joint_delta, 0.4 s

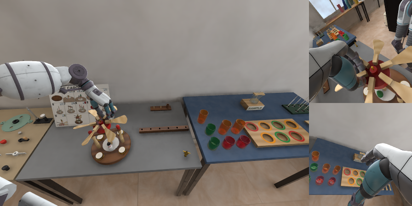R joints 1 114 15 120 91 -55 42, 560 -410 1331, 0 0 -100, 100 0 0, 119, tips 21 -14 152, 30 130 154, 6 130 155. L joints 95 82 -104 102 128 -68 -78, 473 433 1033, -11 -5 -99, -5 100 -4, 17, tips 21 -40 153, 34 -77 154, 9 -77 154. Torso joints 569. Base. Head 18 42. Camera 106 25 1556, 71 23 -67, 31 -95 0

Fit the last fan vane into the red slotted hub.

R502499499500500499499500t500500500 L510502518512502478510503t500502501i500500501m500500500
